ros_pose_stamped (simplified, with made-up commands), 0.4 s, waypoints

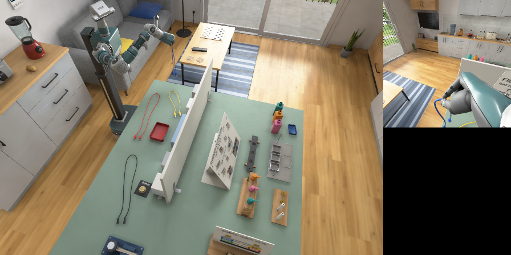R 598 -20 1290, 5 54 -84, 100 -8 1, 0, tips 15 37 125, 16 52 126, 6 45 63, -10 43 56, -22 42 51. Base. Camera 1022 -1533 2289, -11 59 -80, 99 17 -1
pose: {position: {x: 0.5982, y: -0.0200, z: 1.2904}, orientation: {x: -0.704, y: -0.650, z: -0.212, w: 0.192}}
gripper: {position: 0.0000}
thumb: {thumb_x: 0.0153, thumb_y: 0.0374, thumb_z: 0.1249}
index: {index_x: 0.0165, index_y: 0.0522, index_z: 0.1258}
middle: {middle_x: 0.0063, middle_y: 0.0449, middle_z: 0.0630}
ring: {ring_x: -0.0096, ring_y: 0.0428, ring_z: 0.0559}
little: {little_x: -0.0219, little_y: 0.0416, little_z: 0.0507}
base: {forward: 0.0000, left: 0.0000, turn_left: 0.000}

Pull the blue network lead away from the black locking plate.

pose: {position: {x: 0.5977, y: -0.0196, z: 1.2906}, orientation: {x: -0.704, y: -0.650, z: -0.212, w: 0.192}}
thumb: {thumb_x: 0.0170, thumb_y: 0.0573, thumb_z: 0.1171}
index: {index_x: 0.0203, index_y: 0.0324, index_z: 0.1171}
middle: {middle_x: 0.0063, middle_y: 0.0449, middle_z: 0.0629}
ring: {ring_x: -0.0101, ring_y: 0.0424, ring_z: 0.0558}
little: {little_x: -0.0214, little_y: 0.0413, little_z: 0.0509}
base: {forward: -0.0119, left: -0.0875, turn_left: 0.024}
